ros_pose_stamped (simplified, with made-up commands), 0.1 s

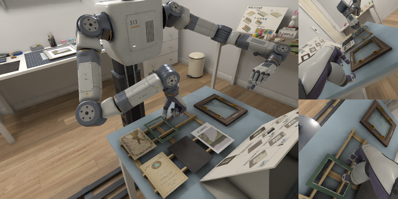R 369 -57 61, -1 -41 -91, 1 91 -41, 19, tips 15 23 125, 15 70 125, 6 44 75, -10 40 66, -21 39 59. L 498 392 97, -1 -43 -90, 2 90 -43, 18, tips 15 -24 124, 15 -70 125, 7 -43 74, -10 -40 66, -22 -39 59. Base. Camera 813 -448 571, -69 45 -57, 59 80 -7
right_pose: {position: {x: 0.3693, y: -0.0568, z: 0.0610}, orientation: {x: -0.008, y: -0.977, z: 0.211, w: 0.002}}
right_gripper: {position: 0.0190}
right_thumb: {thumb_x: 0.0149, thumb_y: 0.0229, thumb_z: 0.1246}
right_index: {index_x: 0.0153, index_y: 0.0703, index_z: 0.1252}
right_middle: {middle_x: 0.0064, middle_y: 0.0436, middle_z: 0.0746}
right_ring: {ring_x: -0.0097, ring_y: 0.0401, ring_z: 0.0657}
right_little: {little_x: -0.0215, little_y: 0.0390, little_z: 0.0592}
left_pose: {position: {x: 0.4980, y: 0.3924, z: 0.0974}, orientation: {x: -0.012, y: -0.976, z: 0.218, w: 0.004}}
left_gripper: {position: 0.0181}
left_thumb: {thumb_x: 0.0152, thumb_y: -0.0235, thumb_z: 0.1241}
left_index: {index_x: 0.0151, index_y: -0.0700, index_z: 0.1253}
left_middle: {middle_x: 0.0066, middle_y: -0.0432, middle_z: 0.0741}
left_ring: {ring_x: -0.0097, ring_y: -0.0398, ring_z: 0.0660}
left_little: {little_x: -0.0217, little_y: -0.0388, little_z: 0.0591}
base: {forward: 0.0000, left: 0.0000, turn_left: 0.000}

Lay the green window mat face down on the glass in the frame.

right_pose: {position: {x: 0.3687, y: -0.0576, z: 0.0613}, orientation: {x: -0.008, y: -0.978, z: 0.207, w: 0.000}}
right_gripper: {position: 0.0191}
right_thumb: {thumb_x: 0.0148, thumb_y: 0.0229, thumb_z: 0.1246}
right_index: {index_x: 0.0151, index_y: 0.0705, index_z: 0.1253}
right_middle: {middle_x: 0.0060, middle_y: 0.0437, middle_z: 0.0743}
right_ring: {ring_x: -0.0098, ring_y: 0.0405, ring_z: 0.0661}
right_little: {little_x: -0.0213, little_y: 0.0390, little_z: 0.0591}
left_pose: {position: {x: 0.4973, y: 0.3914, z: 0.0977}, orientation: {x: -0.012, y: -0.976, z: 0.217, w: 0.004}}
left_gripper: {position: 0.0176}
left_thumb: {thumb_x: 0.0151, thumb_y: -0.0235, thumb_z: 0.1241}
left_index: {index_x: 0.0148, index_y: -0.0694, index_z: 0.1254}
left_middle: {middle_x: 0.0066, middle_y: -0.0433, middle_z: 0.0743}
left_ring: {ring_x: -0.0098, ring_y: -0.0398, ring_z: 0.0654}
left_little: {little_x: -0.0212, little_y: -0.0389, little_z: 0.0589}
